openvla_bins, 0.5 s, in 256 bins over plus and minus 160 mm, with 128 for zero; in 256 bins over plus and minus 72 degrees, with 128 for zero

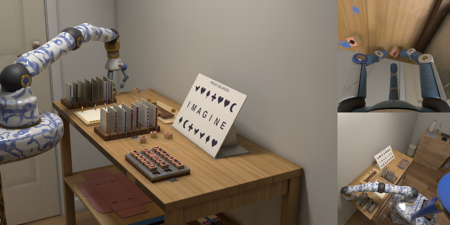R -259 -130 2452, 5 92 38, -98 11 -14, 35, tips 0 -25 146, 22 13 147, -22 13 147. Base. Camera 679, 0 -95 -31

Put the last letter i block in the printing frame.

128 135 130 128 127 128 63 128 128 128 128 128 128 128 128 128 128 128 128
